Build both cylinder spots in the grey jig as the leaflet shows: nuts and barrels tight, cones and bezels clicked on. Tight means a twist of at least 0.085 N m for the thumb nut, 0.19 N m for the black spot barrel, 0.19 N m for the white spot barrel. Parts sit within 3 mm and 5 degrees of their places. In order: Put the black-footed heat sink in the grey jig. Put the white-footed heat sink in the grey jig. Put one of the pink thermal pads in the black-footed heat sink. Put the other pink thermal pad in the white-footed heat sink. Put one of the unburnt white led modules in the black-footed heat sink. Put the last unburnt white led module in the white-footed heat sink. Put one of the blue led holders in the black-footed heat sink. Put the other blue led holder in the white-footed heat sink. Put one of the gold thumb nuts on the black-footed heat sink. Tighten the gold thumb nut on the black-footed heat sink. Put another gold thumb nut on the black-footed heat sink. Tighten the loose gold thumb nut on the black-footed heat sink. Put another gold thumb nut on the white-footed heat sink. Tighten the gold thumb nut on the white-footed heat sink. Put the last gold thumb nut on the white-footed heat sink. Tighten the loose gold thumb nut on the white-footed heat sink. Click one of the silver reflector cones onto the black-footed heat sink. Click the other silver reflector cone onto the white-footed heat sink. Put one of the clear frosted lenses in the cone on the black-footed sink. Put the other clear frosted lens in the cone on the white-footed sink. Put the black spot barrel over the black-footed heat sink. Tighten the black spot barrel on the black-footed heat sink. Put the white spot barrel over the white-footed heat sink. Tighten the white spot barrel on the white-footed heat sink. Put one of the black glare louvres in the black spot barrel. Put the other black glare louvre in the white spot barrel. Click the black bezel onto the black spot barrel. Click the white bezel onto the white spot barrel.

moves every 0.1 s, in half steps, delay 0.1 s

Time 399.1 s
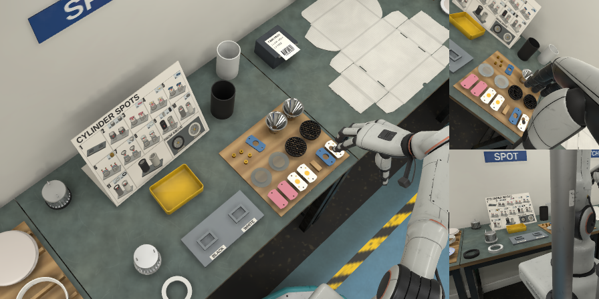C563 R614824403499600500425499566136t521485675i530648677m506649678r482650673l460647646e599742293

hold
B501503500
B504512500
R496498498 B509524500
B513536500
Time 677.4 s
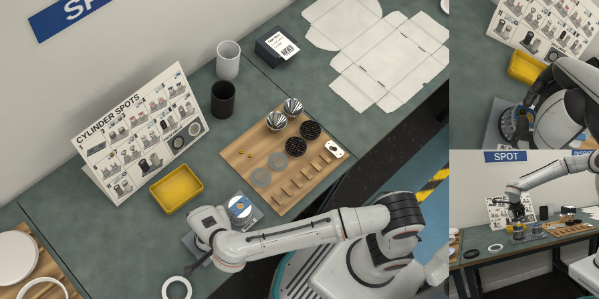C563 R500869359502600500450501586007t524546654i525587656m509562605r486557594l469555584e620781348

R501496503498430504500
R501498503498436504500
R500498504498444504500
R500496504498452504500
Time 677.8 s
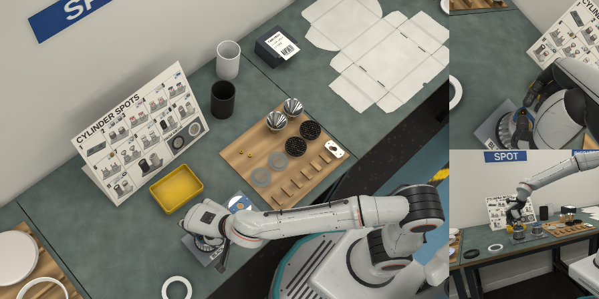C563 R500869359502600500412502548007t524546654i525587656m509562605r486557594l469555584e630778351

R501496503498456504500
R503496504496458503500
R500496504497456501500
R498498504499456502500
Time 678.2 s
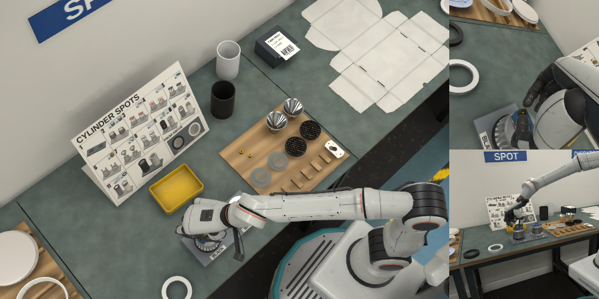C563 R500869359501600500401501513007t524546654i525587656m509562605r486557594l469555584e632778352

R499500502497458501500
R502502501497464501500
R500504500499472502500
R502504501499484502500
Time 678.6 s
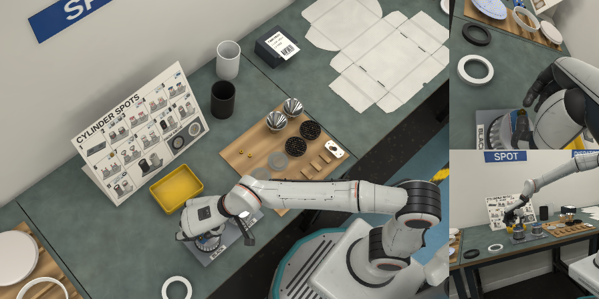C563 R499869359500600500402500482007t524546654i525587656m509562605r486557594l469555584e629779354

hold
hold
Rt500502500i500497500
Rt500504500i500495500
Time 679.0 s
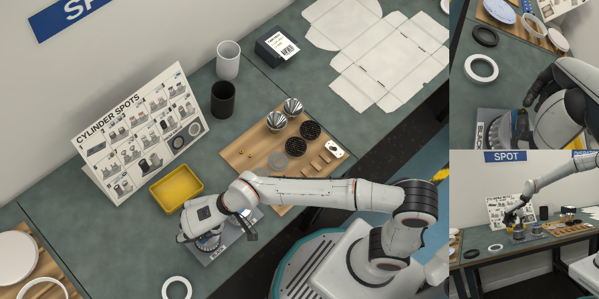C563 R499870359499600500403499475007t524547654i525587657m509562605r486557594l469555584e628779354

Rt500504500
Rt500503500i500495500
Rt500503500i500495500
Rt500503500i500495500
Rt500499500i500498499
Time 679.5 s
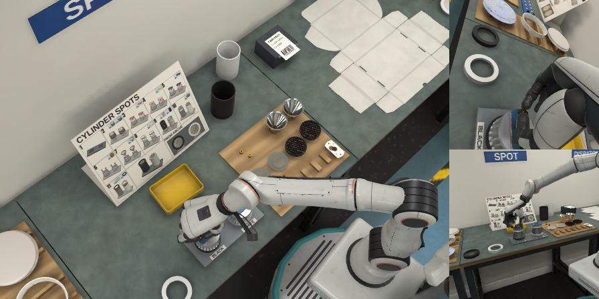C563 R499870359499600500403499475000t524551655i526581657m509562605r486557594l469555584e628779354

Rt501503498i501495497m500500497r500501498l501501498
Rt501506496i501492495m500499495r500500496l501501496
Rt501508496r500500496
Rt501508497i501492496m500500495r500500496l501501496
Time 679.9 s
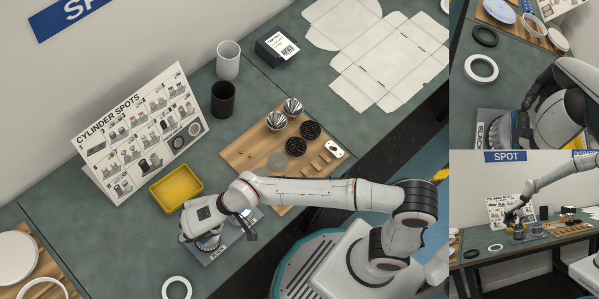C563 R499870359500600500403500475000t524552654i526580656m509561602r486557591l470556581e628779354

R502498501500504500500m500500495r500500496l501501497
R504498502500518500500m500500496r500500496l500501497
R504498500500534500500m500500496r500501496l500501497
R504498500500542500500m500500496r499501496l500501497
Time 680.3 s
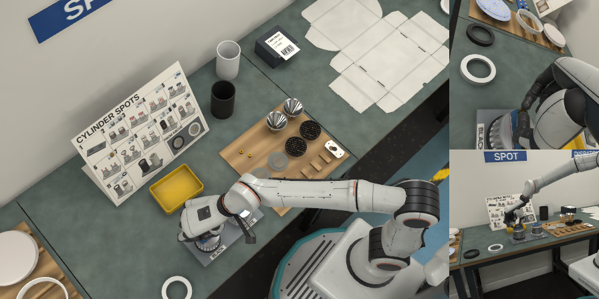C563 R499870359500600500401500484000t524552654i526580656m509561596r486557586l470558577e629779354

R504500500499544502500m500500496r499501496l500501497
R504500500501544503500m500501497r499501497l500501497
R503498499502542501500
R503500499503542499500m500502498r500502498
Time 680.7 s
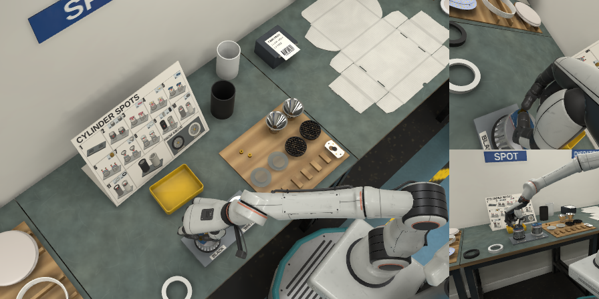C563 R499870359500600499402500518000t524552654i526580656m509562591r486558581l469559573e633778352

R503500499501542498500
R503500499500550500500
R503500499502558501500r500502499
R503498499503564499500
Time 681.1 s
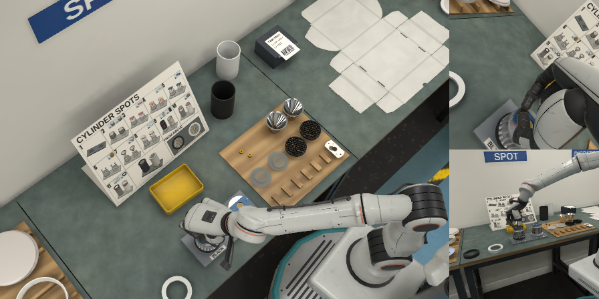C563 R500870359499600499414500552000t524552654i526580656m509564589r486560580l469559573e631778351

R503500499503574499500
R501500498503584499500
R501500498501588498500
R501500498501588498500
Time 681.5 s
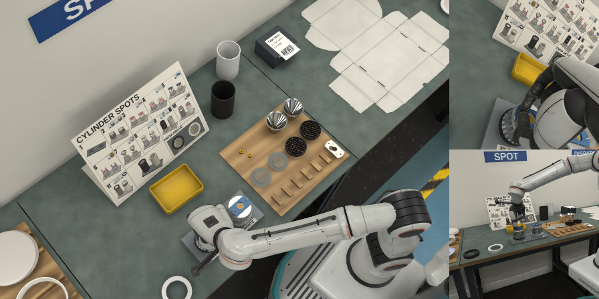C563 R500870359498600500457500590000t524552654i526580656m509564589r486561580l469559573e621780348

R502498496502588496500
R502498496500588496500
R502500496499590497500t502508497i502491496
R501500498499584497500
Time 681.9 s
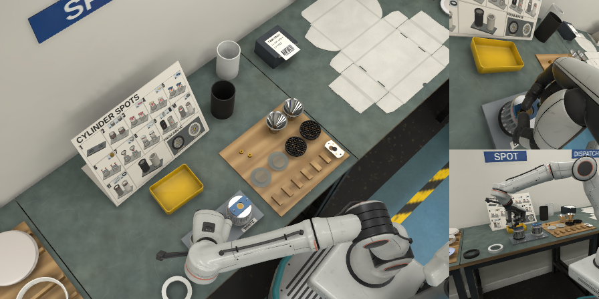C563 R500870358499600500523500597000t524552654i526580657m509564589r486561580l469559573e602788344

R499502497499550497500
R501502498t501507497i501493497
R503502499499502497500t500502499i500498499
Rt500499500i500501500
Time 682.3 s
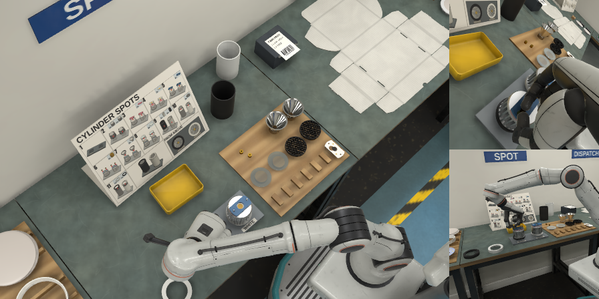C563 R500870358499600500552500585000t525552654i526579657m509564589r486561580l469559573e590795343

Rt500498500
Rt500498500i500502500
Rt500497500i499502500
Rt500494500i499507500m500499502r500499502l500499502
Rt500496500m500499508r500500505l500499504
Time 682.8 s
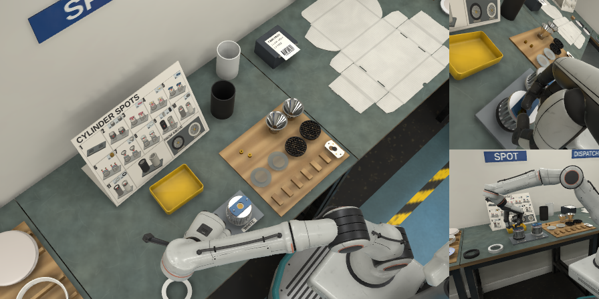C563 R500870358500600500552500585002t524550654i526582657m509564589r486561580l469559573e589796343

Rm500499508r500498505l500498504
Ri500500499m499500509r500495506l502496505
Ri500499500m499500508r500497506l501497505
Rm500500503r500498505l501499504
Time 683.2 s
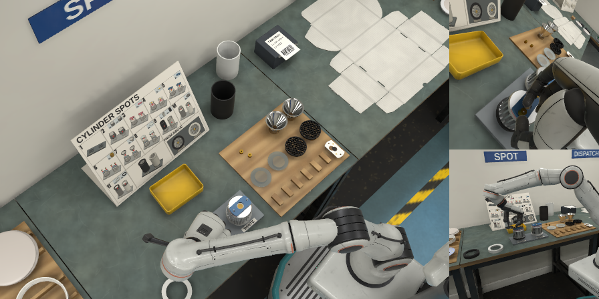C563 R500870357500600500552500585008t524546654i525588657m509562599r486558586l469556578e589796343

Rm500500503
Rm500500503r500500503l501500502
Rl500500502
R504496502500498500500m500500501r500501502l500500502
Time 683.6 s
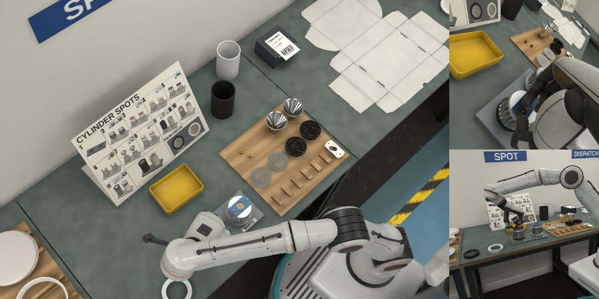C563 R500870357500600500552500585008t524546654i525587657m509562604r486556591l470555582e589796343

R504492502500484500500r500501502l500501502
R502490501498468499500
R504492502497448501500
R503496504499430502500
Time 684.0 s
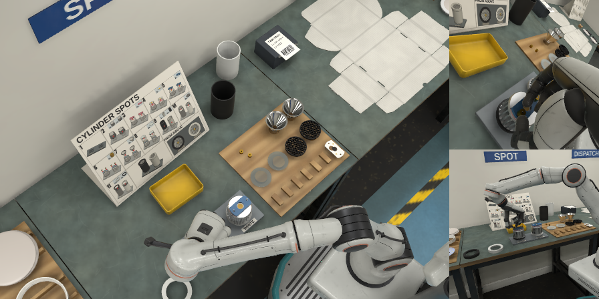C563 R500869358501600499541500591008t524546654i525587657m509562605r486557594l470556585e592793343

R503496504501422503500
R504496502501420503500
R504496502498420504500
R501496503498422504500
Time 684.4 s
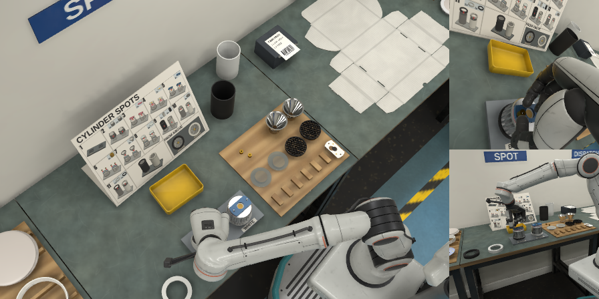C563 R500869359501600500485501599008t524546654i525587657m509562605r486557594l470556585e609784346

R501496503498422504500
R502496501498422504500
R503496504498428504500
R501498503498434504500
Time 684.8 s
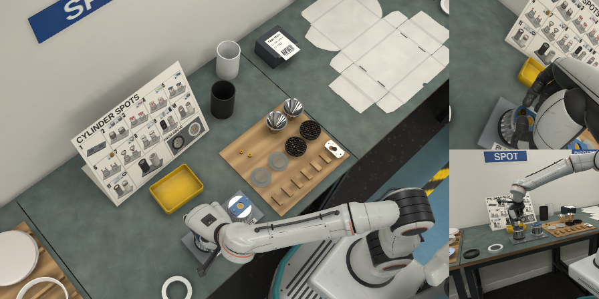C563 R500869359502600499431502573008t524546654i525587657m509562605r486557594l470556585e625779350

R501498503498440504500
R501496503498448504500
R501496503498454504500
R501498503498456504500
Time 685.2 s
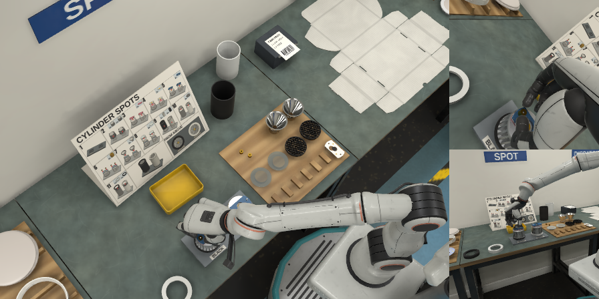C563 R500869359501600500406501534008t524546654i525587657m509562605r486557594l470556585e632778352

R500496504498456504500
R500496504497456501500
R501498503497458501500
R499500502499462502500
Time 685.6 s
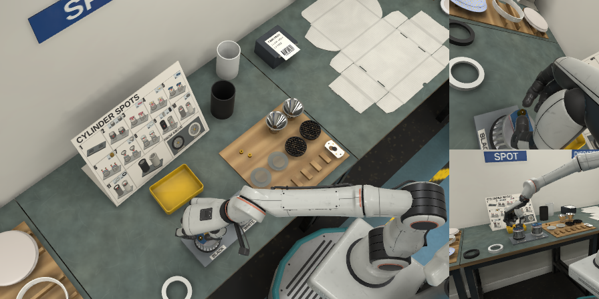C563 R499869359501600500400501500008t524546654i525587657m509562605r486557594l470556585e631778353

R500504500499468502500
R500506500497478501500
R502502501497490501500
hold
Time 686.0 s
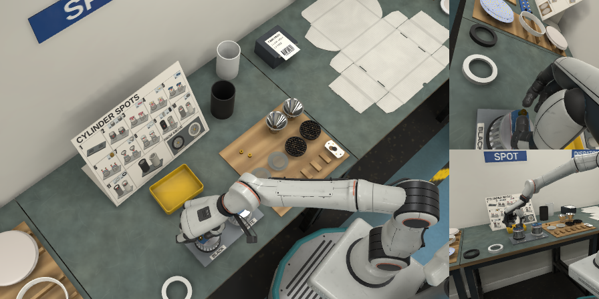C563 R499870359500600500403500476008t524546654i525587657m509562605r486557594l470556585e628779354

hold
Rt500505501i500494500
hold
Rt500504500i500494499
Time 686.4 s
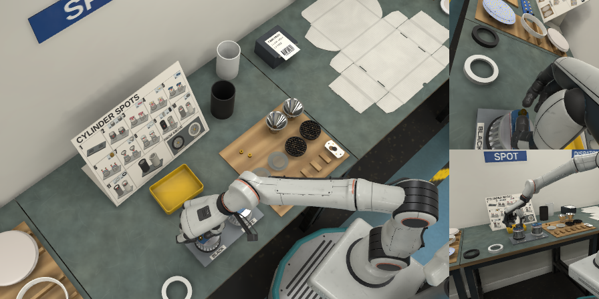C563 R499870359499600500403499475006t524547654i525586657m509562605r486557594l470556585e628779354

Rt500503500i501494500
Rt500503500i501494500
Rt500500499i500498499
R504500502t501503497i501496496m500500497r500500497l500500497
Rt501507496i501493495m500499495r500500496l501500496
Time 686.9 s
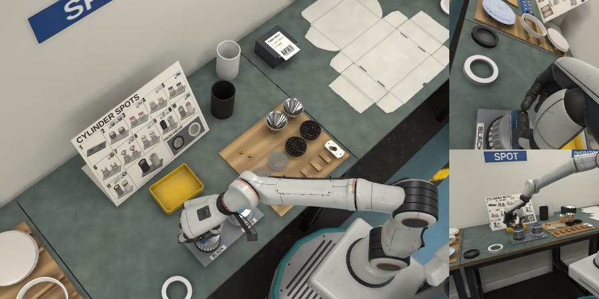C563 R499870359499600500403499475000t524551655i526580657m509562605r486557594l470556585e628779354

Rt501508496m500500495r500500496l501501496
Rt501508497i501492496m500500495r499500496l501501496
Ri502491496m500500496r499500496
Rm500500496r500501496l500501497
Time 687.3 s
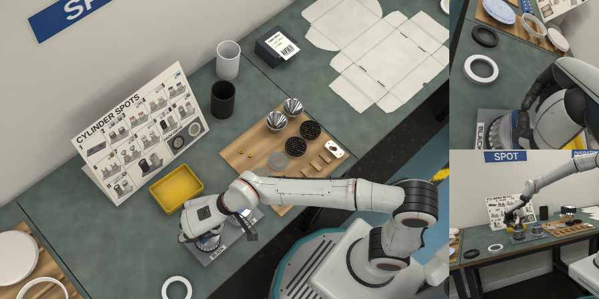C563 R499870359499600500403499475000t524552654i526580656m509562598r486557588l470557579e628779354

Rm500500496r500501496l500501497
R504498502501510498500m500500496r500501496l500501497
R504500502501528498500m500500496r500501496l500501497
R504500500500540500500
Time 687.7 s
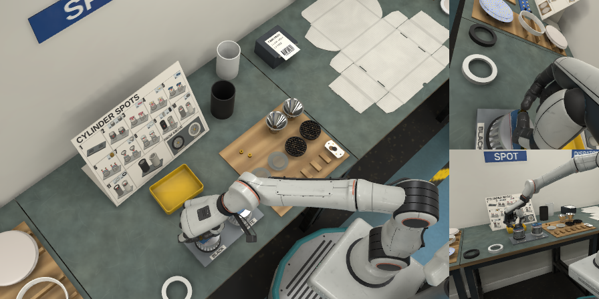C563 R499870359500600500402500481000t525552654i527579657m509562593r486558583l469558575e628779354

R504500500499542502500m500501497r500501497l500501497
R504500500501542503500
R504500500502542501500m500502498r499502498
R503500499500542500500
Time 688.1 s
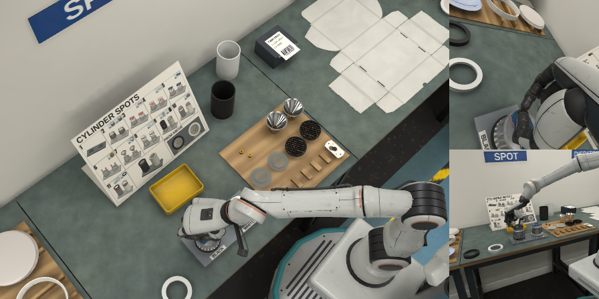C563 R499870359500600499401500513000t525552654i527579657m509563589r486559580l469559572e632778353

R503500499500544500500
R504500500503546499500
R504500500503552499500
R503500499503560499500
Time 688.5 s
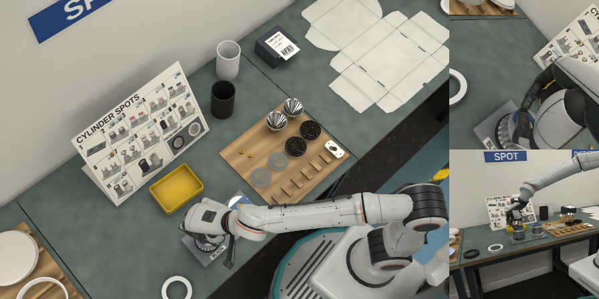C563 R500870359500600499411500547000t524552654i527579657m509564589r486560579l469559572e632778352

R503500499501570498500
R503500499501580498500
R501500498503586499500
R502500496503586499500
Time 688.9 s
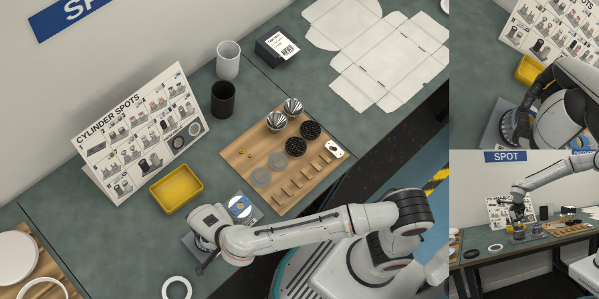C563 R500870359499600499450500587000t524552654i527579657m509564589r486560579l469559572e623780349

R502500496501586498500
R502500496500590496500
R502500496500588496500
R501500498499588497500
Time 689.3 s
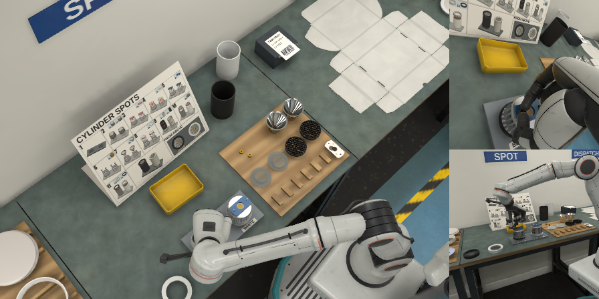C563 R500870358499600500515500599000t524552654i527579657m509564589r486560579l469559572e604786344

R501500498499568497500
R501500498499532497500
Rt501504499i501495498
Rt500500501i500499500
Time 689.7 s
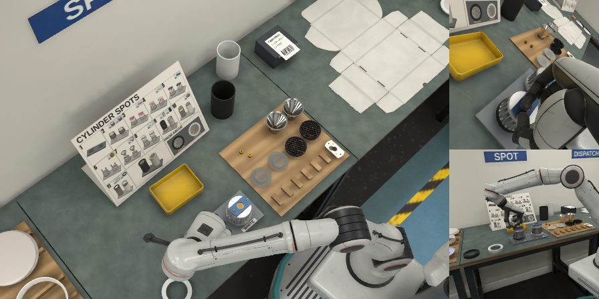C563 R500870358499600500552500585000t524552654i527579657m509564589r486560579l469559572e590795343

Rt500499500i500501500
Rt500498500i500502500
Rt500497500i500502500
Rt500497500i500503500
Rt500495500i499507499m500499506r500500504l501498505
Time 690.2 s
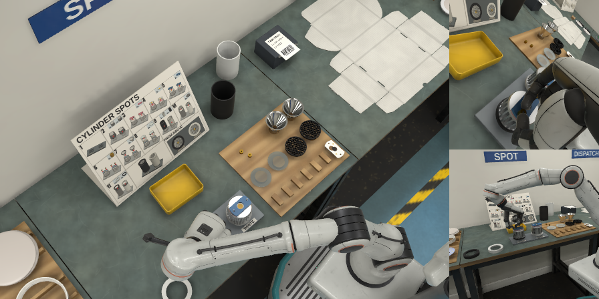C563 R500870358500600500552500585003t524549654i527582657m509564589r486560579l469559572e589795343

Rt500498500i499505499m500499508r500498505
Rm500499508r500498510l501497508
Ri499500500m500500508r500498507l500499505
Rm500499508r500500505l500500504
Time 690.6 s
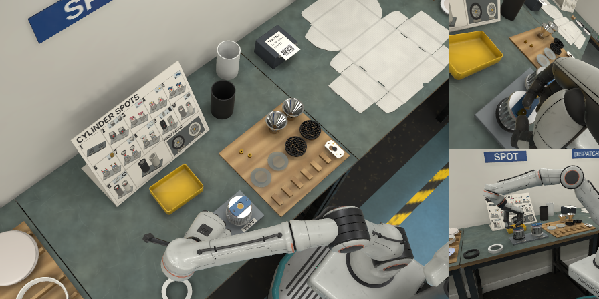C563 R500870358500600500552500585007t524546654i525587656m509562598r486558588l469556579e589795343

Rm500499505r500500503l501500502
Rm499500503r500500503l501500502
Rl501500502
Rr500499502l500500502
R502496501500492500500m500500501l500499502
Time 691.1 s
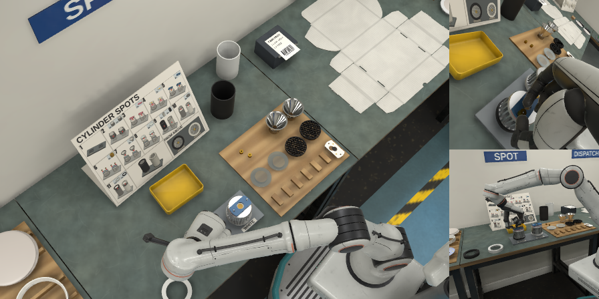C563 R500870358500600500552500585007t524547654i525588657m509562604r486558593l470556583e589795343

R502492501498476499500
R502490501498458499500
R504494502500438500500l501500500
R503496504499424502500
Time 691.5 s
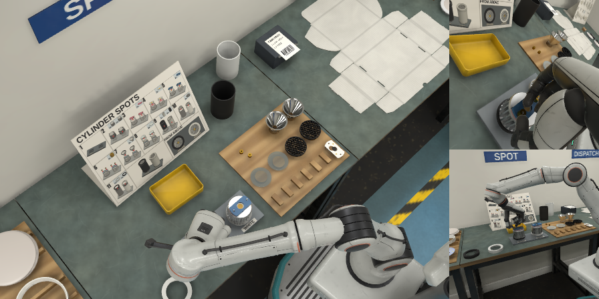C563 R500869358501600499536501593007t524547654i525588657m509561605r486557594l469555585e594792343

R503496504498422504500
R504496502498420504500
R504496502501422503500
R503496504500422504500
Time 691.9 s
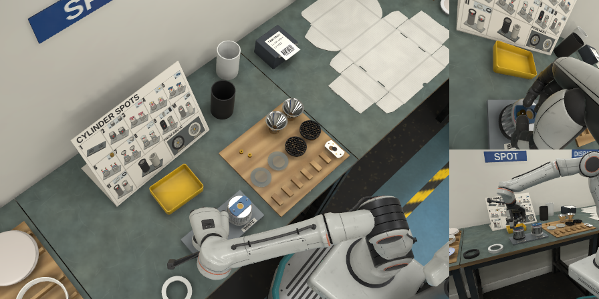C563 R500869359501600499478501598007t524547654i525588657m509561605r486557594l470555585e611783346

R501498503498420504500
R502496501498424504500
R501496503498432504500
R503496504498436504500
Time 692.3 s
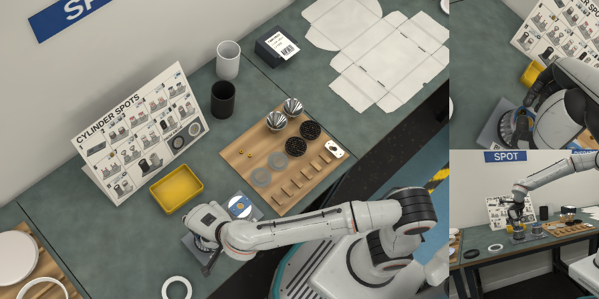C563 R500869359502600500427501568007t524547654i525588657m509561605r486557594l470555585e626779350

R501498503498444504500
R500496504498454504500
R500498504498456504500
R501498503496456503500
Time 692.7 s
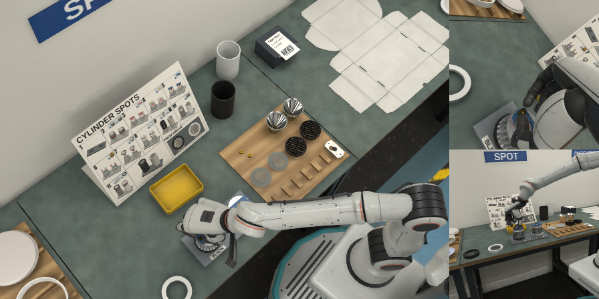C563 R499869359501600500405501530007t524547654i525588657m509561605r486557594l470555585e632778352

R501498503497456501500
R501496503499456502500
R501498503497458501500
R501502503497464501500
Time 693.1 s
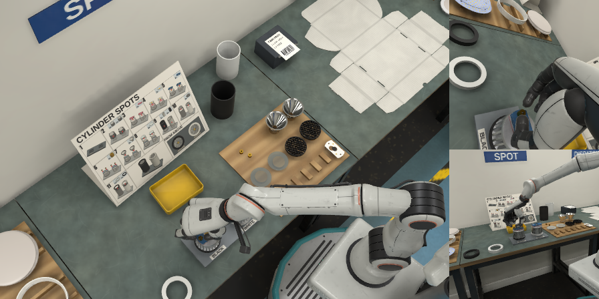C563 R499869359500600500400500496007t524547654i525588657m509561605r486557594l470555585e631778353

R499506502499472502500
R500504500499484502500
hold
hold
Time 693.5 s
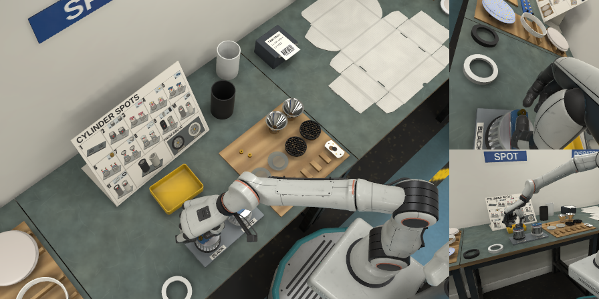C563 R498870359499600501403499475007t524547654i525588657m509561605r486557594l470555585e628779354

Rt500502500i500497500
Rt500504500i501495500
Rt500504500i501495500
Ri501495500
